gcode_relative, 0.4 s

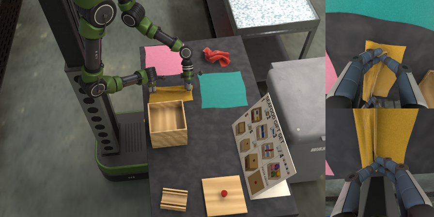R 238 -48 34, 0 0 -100, 1 -100 0, 0, tips 0 -9 145, 12 0 146, -12 1 147. L 445 -55 33, 0 0 -100, 1 -100 0, 0, tips 0 5 146, 12 -3 146, -12 -6 147. Base. Camera 300 -1272 1566, -1 58 -81, 99 -8 -7

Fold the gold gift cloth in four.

T1 G91 G1 X0.0 Y-6.1 Z-6.1
T2 G91 G1 X-0.8 Y-6.9 Z-5.6 A0.0 B0.0 C0.0 S0.5
